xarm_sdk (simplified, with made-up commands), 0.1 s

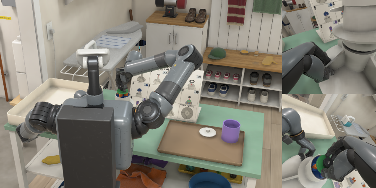R 567 -40 255, 0 0 -100, 84 54 0, 32, tips 17 22 123, 26 72 124, 6 71 124, -13 40 66. L 597 38 39, -16 -44 -88, -94 34 0, 0, tips 17 -38 123, 24 -54 124, 6 -54 124, -13 -54 120. Base. Camera -1220 -272 1161, 88 7 -46, 8 -100 1
right.set_servo_cartesian([567.4, -40.1, 255.1, -179.8, 0.1, 122.7])
right.set_gripper_position(287)
right.move_thumb(17.1, 22.5, 123.2)
right.move_index(25.8, 71.5, 124.4)
right.move_middle(5.6, 71.2, 124.3)
right.move_ring(-13.1, 40.1, 66.4)
left.set_servo_cartesian([597.4, 38.4, 38.5, -179.8, -27.8, -110.0])
left.set_gripper_position(0)
left.move_thumb(17.2, -38.4, 122.6)
left.move_index(24.1, -54.1, 124.3)
left.move_middle(5.6, -54.3, 123.9)
left.move_ring(-13.3, -54.5, 120.0)
base.move(0.0, 0.0, 0.0)

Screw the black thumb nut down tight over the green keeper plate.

right.set_servo_cartesian([570.1, -41.2, 255.0, -180.0, -0.3, 142.2])
right.set_gripper_position(288)
right.move_thumb(17.1, 22.3, 123.2)
right.move_index(25.7, 71.9, 124.4)
right.move_middle(5.6, 71.1, 124.3)
right.move_ring(-13.3, 39.9, 66.4)
left.set_servo_cartesian([597.5, 38.6, 36.5, -180.0, -27.8, -109.9])
left.move_thumb(23.5, -76.4, 100.6)
left.move_index(22.2, -27.8, 109.8)
left.move_middle(5.6, -41.6, 117.2)
left.move_ring(-13.2, -51.2, 118.6)
